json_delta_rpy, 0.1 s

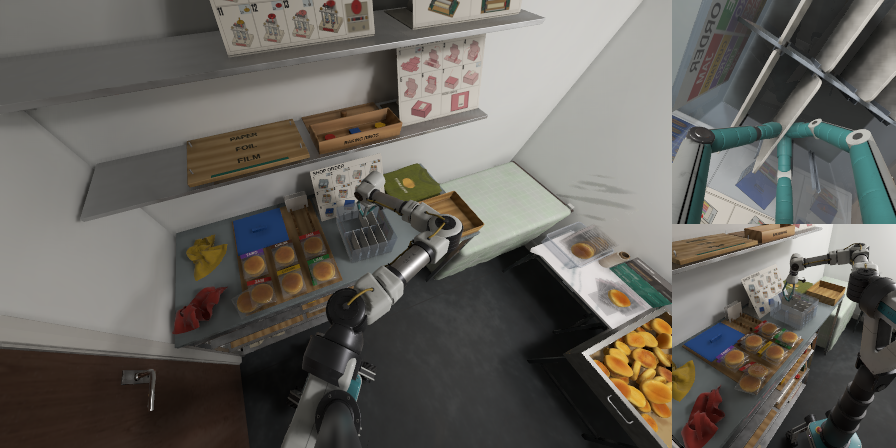R 129 -791 110, 8 -10 -99, 76 66 0, 0, tips 0 -9 199, 5 3 198, -4 3 199. Base. Head -68 56. Camera 2 -79 1098, 21 -51 -84, -93 -37 0

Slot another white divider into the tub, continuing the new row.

{"arm": {"position": {"x": 0.2, "y": -0.1, "z": 11.6}, "grip": 0.01, "thumb": {"thumb_x": 0.0, "thumb_y": -2.2, "thumb_z": 0.5}, "index": {"index_x": 2.1, "index_y": 1.6, "index_z": 0.6}, "middle": {"middle_x": -2.2, "middle_y": 1.6, "middle_z": 0.6}}}
